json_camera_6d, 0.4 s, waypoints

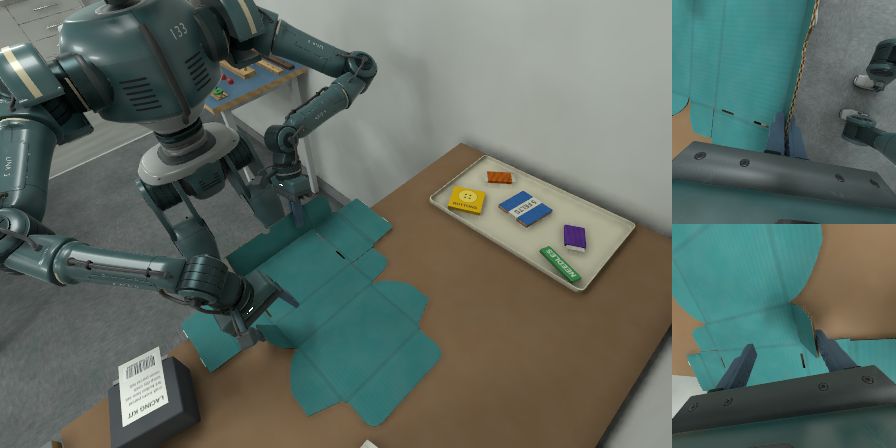R -118 188 674, 40 50 77, -69 71 -10, 81. L -96 -7 857, 13 89 43, -58 -28 76, 3. Base. Camera 1459, -11 -66 -74
{"right": {"position": [-0.118, 0.188, 0.674], "rotation": [0.599, 0.495, -0.630, -0.695, 0.712, -0.101], "gripper": 0.081}, "left": {"position": [-0.096, -0.007, 0.857], "rotation": [-0.802, 0.351, -0.483, -0.583, -0.281, 0.763], "gripper": 0.003}, "base": [0.000, 0.000, 0.000]}

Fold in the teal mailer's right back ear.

{"right": {"position": [-0.078, 0.170, 0.702], "rotation": [0.616, 0.475, -0.629, -0.745, 0.611, -0.267], "gripper": 0.080}, "left": {"position": [-0.095, 0.004, 0.871], "rotation": [-0.807, 0.344, -0.480, -0.577, -0.287, 0.765], "gripper": 0.000}, "base": [0.000, 0.000, 0.000]}
